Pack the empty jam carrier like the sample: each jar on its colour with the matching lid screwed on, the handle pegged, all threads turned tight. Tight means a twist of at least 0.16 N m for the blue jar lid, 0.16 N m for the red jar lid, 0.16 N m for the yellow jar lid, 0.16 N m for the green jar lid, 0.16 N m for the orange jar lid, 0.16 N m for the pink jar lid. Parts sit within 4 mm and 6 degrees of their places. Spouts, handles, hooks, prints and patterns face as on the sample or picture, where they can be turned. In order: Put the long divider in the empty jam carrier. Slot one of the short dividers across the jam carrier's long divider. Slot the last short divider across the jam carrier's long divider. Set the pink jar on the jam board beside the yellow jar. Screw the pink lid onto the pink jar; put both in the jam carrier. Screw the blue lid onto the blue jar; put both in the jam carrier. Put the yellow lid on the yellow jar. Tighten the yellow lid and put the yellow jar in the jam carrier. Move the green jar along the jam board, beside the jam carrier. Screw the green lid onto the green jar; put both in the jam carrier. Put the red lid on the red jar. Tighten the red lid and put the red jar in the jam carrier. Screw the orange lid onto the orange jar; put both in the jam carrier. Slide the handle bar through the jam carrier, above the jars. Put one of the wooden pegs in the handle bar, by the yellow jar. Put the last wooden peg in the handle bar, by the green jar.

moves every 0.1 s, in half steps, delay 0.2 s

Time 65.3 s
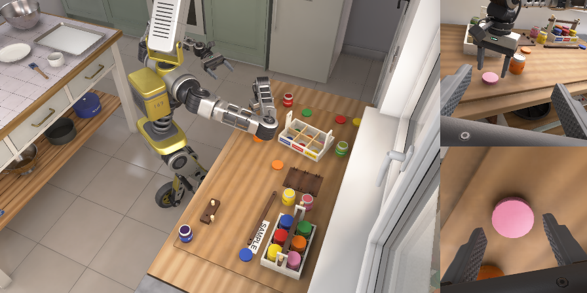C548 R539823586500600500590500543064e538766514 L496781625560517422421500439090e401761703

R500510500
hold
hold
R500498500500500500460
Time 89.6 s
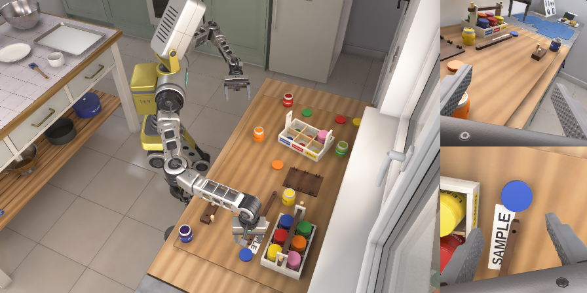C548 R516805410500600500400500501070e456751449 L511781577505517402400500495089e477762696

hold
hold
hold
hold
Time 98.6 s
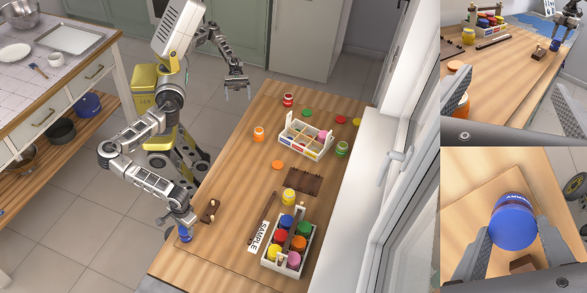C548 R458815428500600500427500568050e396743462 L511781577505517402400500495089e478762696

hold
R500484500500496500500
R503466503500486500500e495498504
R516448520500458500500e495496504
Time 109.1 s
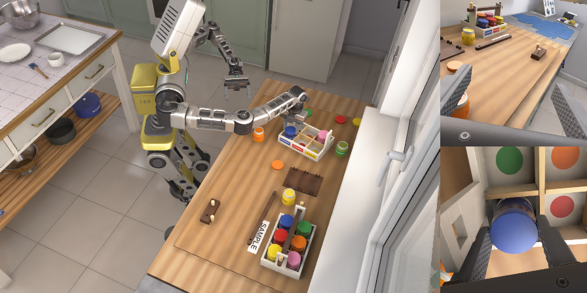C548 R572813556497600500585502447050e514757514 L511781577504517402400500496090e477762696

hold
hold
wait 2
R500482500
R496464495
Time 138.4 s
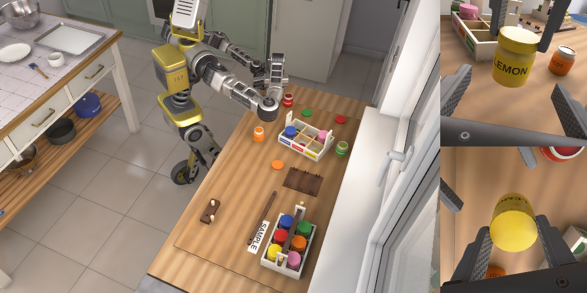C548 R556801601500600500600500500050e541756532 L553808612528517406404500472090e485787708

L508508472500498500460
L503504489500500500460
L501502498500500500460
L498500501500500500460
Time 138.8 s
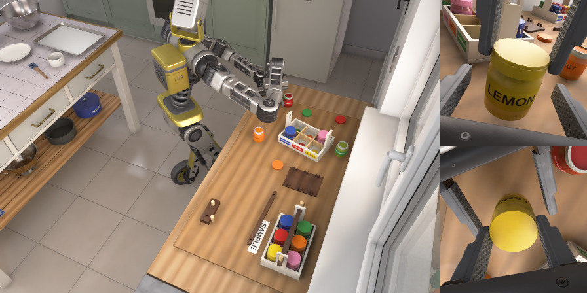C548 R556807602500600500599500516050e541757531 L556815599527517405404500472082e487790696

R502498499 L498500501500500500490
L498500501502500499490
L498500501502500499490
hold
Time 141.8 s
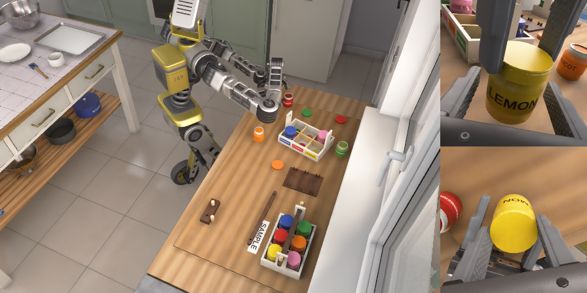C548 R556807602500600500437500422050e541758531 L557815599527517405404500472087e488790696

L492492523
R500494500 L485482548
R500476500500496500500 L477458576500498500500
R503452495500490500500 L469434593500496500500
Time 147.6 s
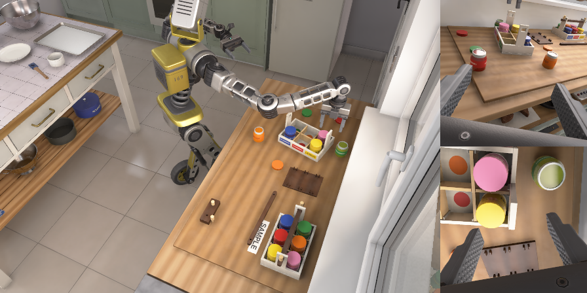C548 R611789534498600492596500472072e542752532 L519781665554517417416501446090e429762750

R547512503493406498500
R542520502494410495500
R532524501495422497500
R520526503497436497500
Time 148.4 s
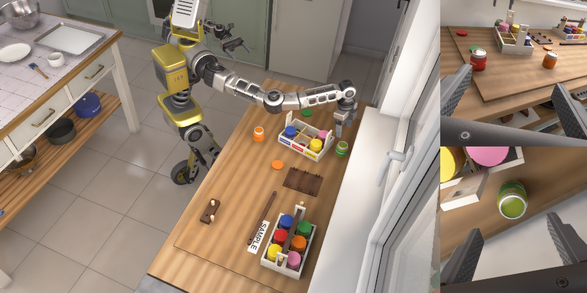C548 R625795535512599490566500575072e548753540 L519781665554517417416501446090e429762750

hold
hold
R505516494500500500494
R509536489
R511558488
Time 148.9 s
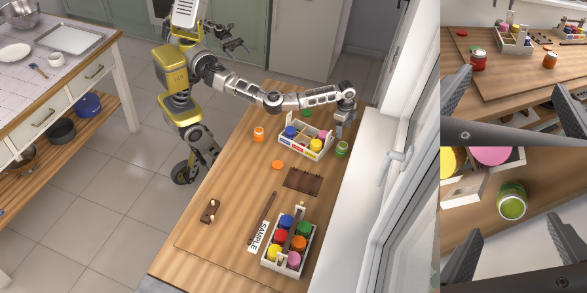C548 R625796535512599490564500577072e548754539 L519781665554517417416501446090e429762750

R511570488
R506568492
R501558498
R500546500
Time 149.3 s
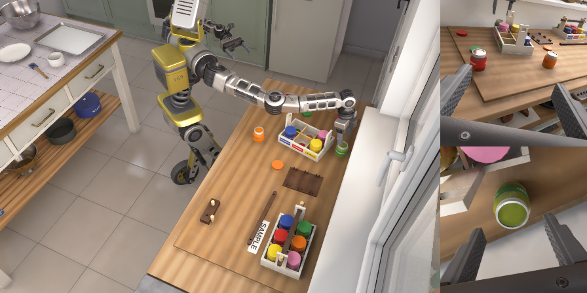C548 R628807533512599490564500577066e549757542 L519781665554517417416501446090e429762750

R500536500
R500524500
R500514500
R501506502
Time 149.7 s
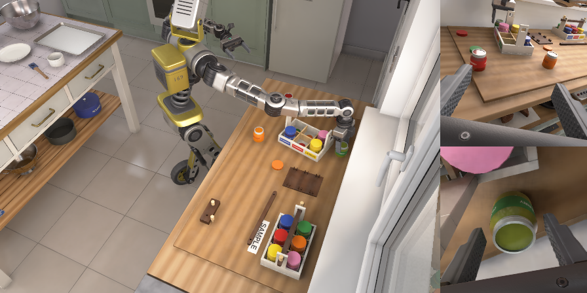C548 R628818532512599490564500577066e549761543 L519781665554517417416501446090e429762750

hold
hold
R499500498500500500460
R499500498500500500460
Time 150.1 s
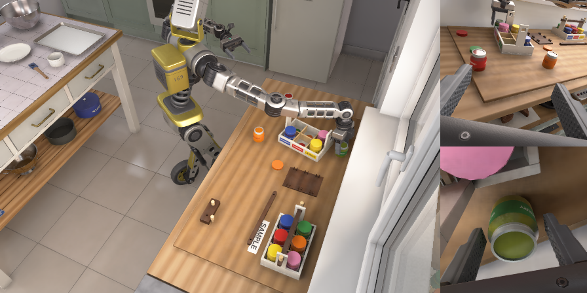C548 R628820533512599490564500577066e549761544 L519781665554517417416501446090e429762750

R500500500500500500460
hold
hold
R500500500500500500460
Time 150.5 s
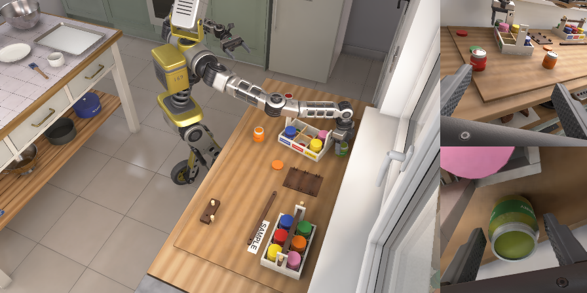C548 R628820532512599490564500577066e549761544 L519781665554517417416501446090e429762750

R500500500500500500490
R500500500500500500490
R500500500500500500490
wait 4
R500480500
R499454504500496500500
R499424523500484500500
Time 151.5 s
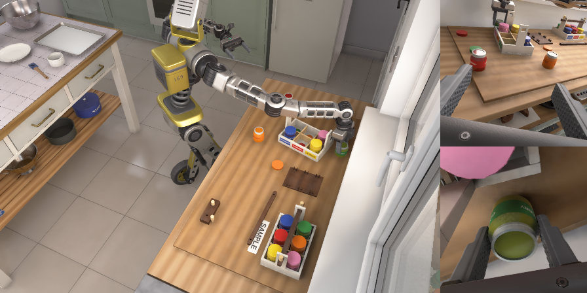C548 R628820532512599490564500577051e549761544 L519781665554517417416501446090e429762750

R496410549500474500500
R492432584500468500500
R491470609500468500500
R491520611500468500500
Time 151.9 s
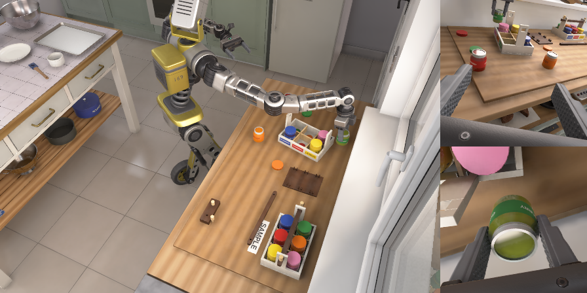C548 R627804540514599492552500585051e548757541 L519781665554517417416501446090e429762750

R491558595501468502500
R494566558501476502500
R497556526502484499500
R499540504502492499500
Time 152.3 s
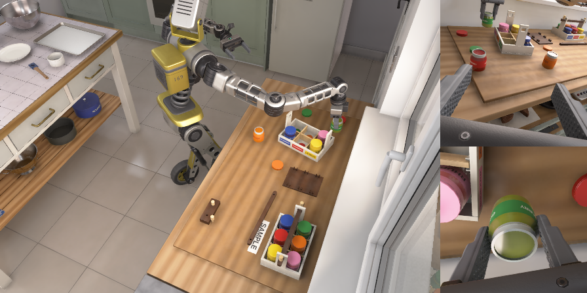C548 R625810562514599495530500595051e549759542 L519781665554517417416500446090e429762750

R499530498
R500520500
R500514500
R500506500
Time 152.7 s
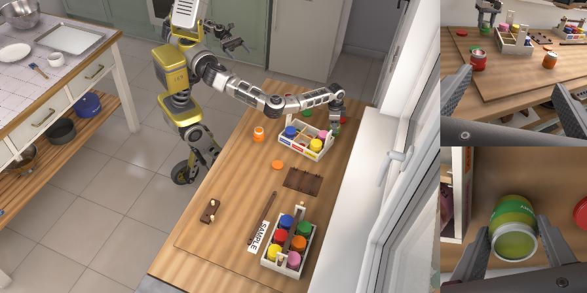C548 R625819563515599497525500597051e549762543 L519781665554517417416501446090e429762750

hold
hold
R500500500500500500515
hold
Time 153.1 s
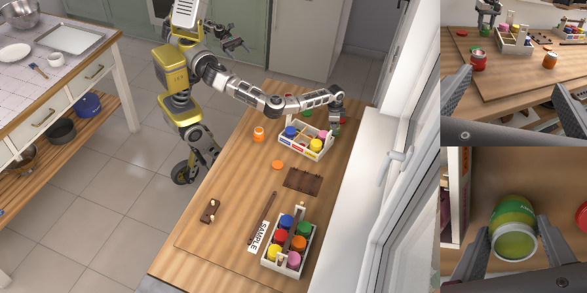C548 R625820563515599496526500597051e549763543 L519781665554517417416501446090e429762750

hold
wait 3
R500480500
R499460502
R494446508
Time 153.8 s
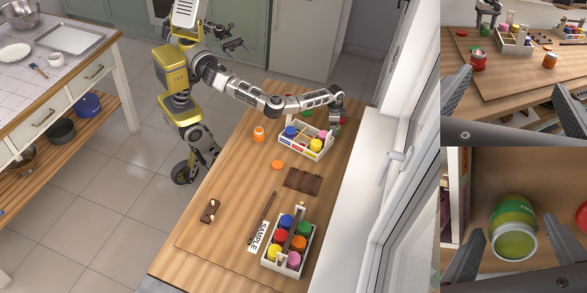C548 R625820564515599496526500597066e549763543 L519781665554517417416501446090e429762750

R483444522501500504504
R461454558502500508500
R438472594503500510500
R426488610503500511500
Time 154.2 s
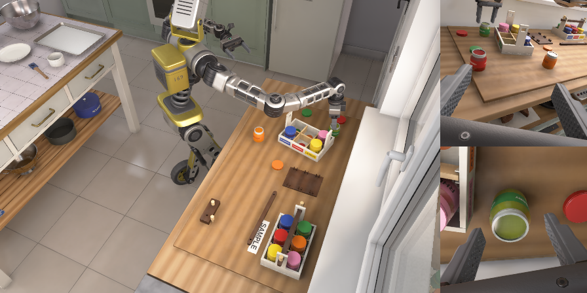C548 R624810566514599497525500597070e549760542 L519781665554517417416501446090e429762750

R426498610504500513500
R436500599502500512500
R444500584503500510500
R461500558502500508500
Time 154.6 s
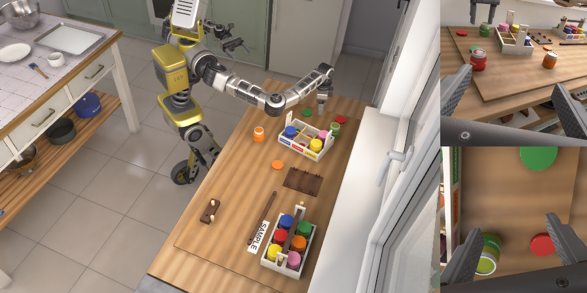C548 R609806588506600499526500597070e550761544 L519781665554517417416501446090e429762750

R477502534502500506500
R491502517
hold
hold
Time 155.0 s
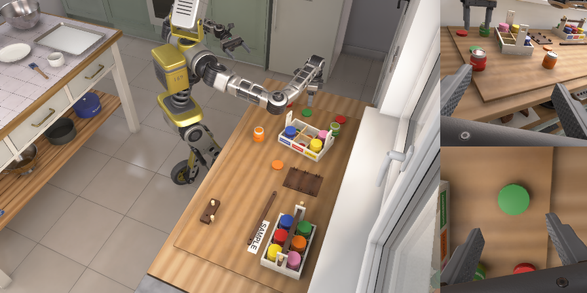C548 R600806601500600500526500597070e552762549 L519781665554517417416501446090e429762750

R500500500
R500504500500500500494
R499524498
R499550496
R499568496
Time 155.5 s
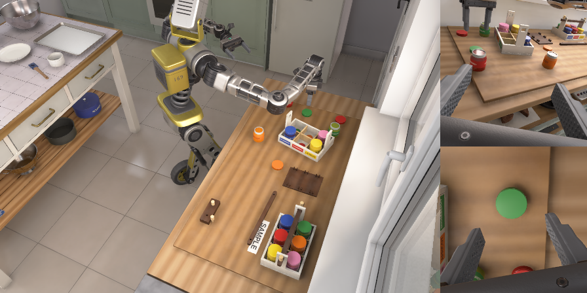C548 R600806602500600500526500597064e552763549 L519781665554517417416501446090e429762750

R501574496
R499564498
R500548500
R501532502
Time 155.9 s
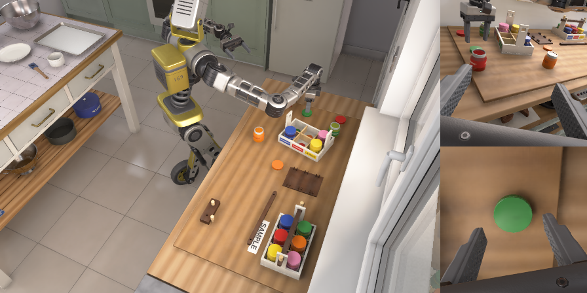C548 R599820601500600500526500597064e551767548 L519781665554517417416501446090e429762750

R500522500
R500510500
hold
hold
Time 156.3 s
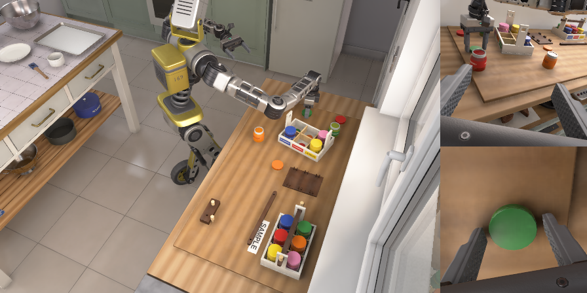C548 R599828601500600500526500597064e550769549 L519781665554517417416501446090e429762750

R500500500500500500460
R500500500500500500460
R500500500500500500460
R500500500500500500490
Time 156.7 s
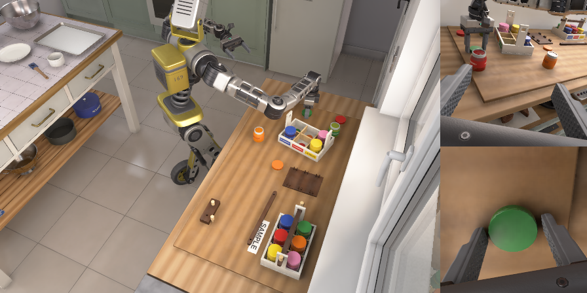C548 R599828601500600500526500597050e550769549 L519781665554517417416501446090e429762750

R500500500500500500490
R500500500500500500490
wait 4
R500478500500502500500
R501452498500508500500
R505418490500522500500
R510394478500536500500
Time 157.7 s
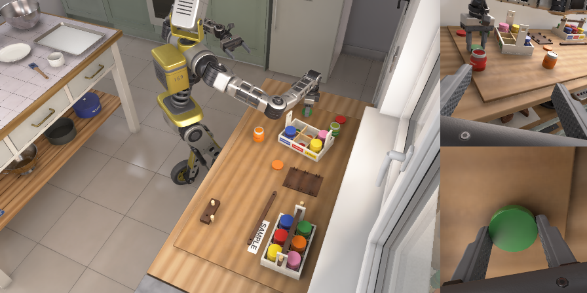C548 R600825601500600500527500596050e550769548 L519781665554517417416501446090e429762750

R521394452500544500500
R534414425500546500500
R544448401501546502500
R549478391500546500500
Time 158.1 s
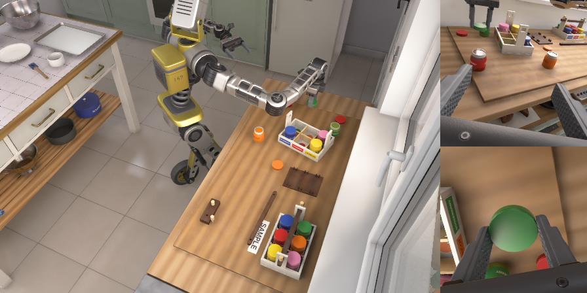C548 R603803593500600500552500585050e550762546 L519781665554517417416501446090e429762750

R547496398498540501500
R539500415499532498500
R527500442499522498500
R516500464498514501500
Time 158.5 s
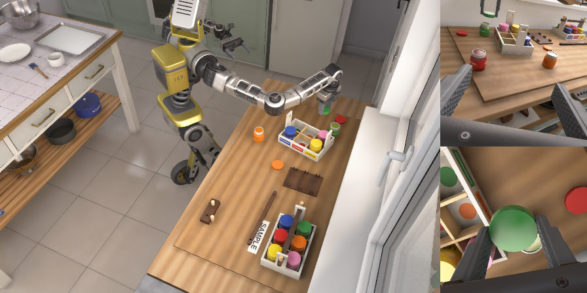C548 R613799571499600501577500564050e549758542 L519781665554517417416501446090e429762750

R508500485498506501500
hold
R500500500
hold
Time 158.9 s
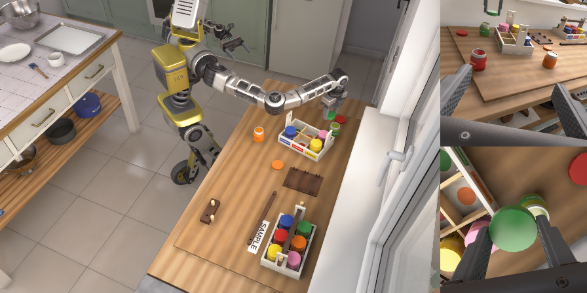C548 R616799564499600500582500557050e549757542 L519781665554517417416501446090e429762750

R504504499
R520516498
R537530497
R543546496
R536554495499502498500
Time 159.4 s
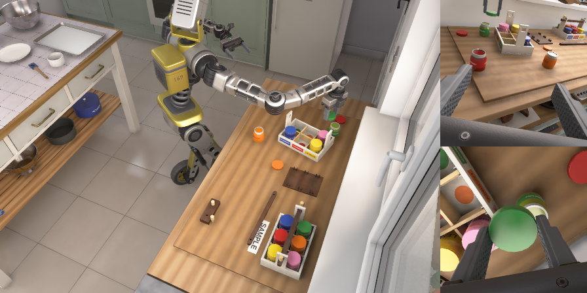C548 R617799564500600500582500557050e550757544 L519781665554517417416501446090e429762750

R520548498
R508538498
R502528499
R500518500
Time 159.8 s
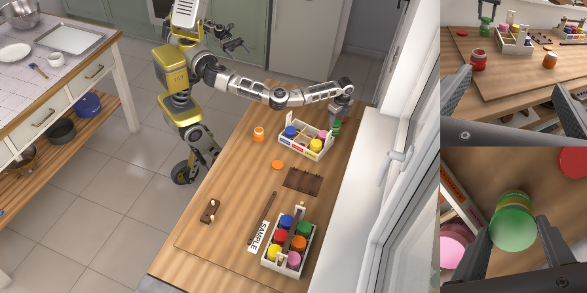C548 R625810563500600500583500556050e554760552 L519781665554517417416501446090e429762750

R500508500
R500506500
hold
hold
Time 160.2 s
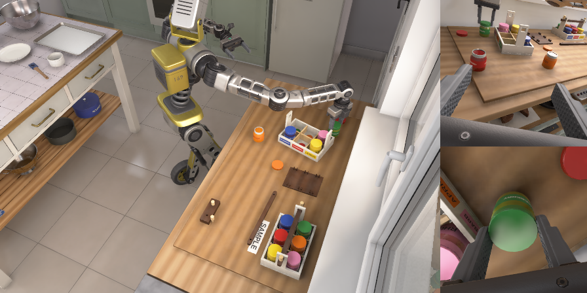C548 R625814563500600500583500556050e554761552 L519781665554517417416501446090e429762750

R500506500500534500500
R500506500500570500500
R500506500500592500500
R500506500500602500500
R500506500500604500500
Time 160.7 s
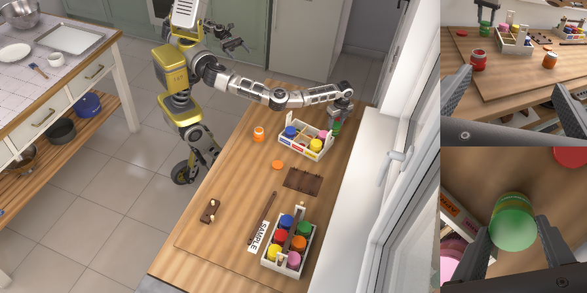C548 R625814563500600500594500534050e554761552 L519781665554517417416501446090e429762750

R500506500500606500500
R500506500500606500500
R500506500500606500500
R500506500500606500500
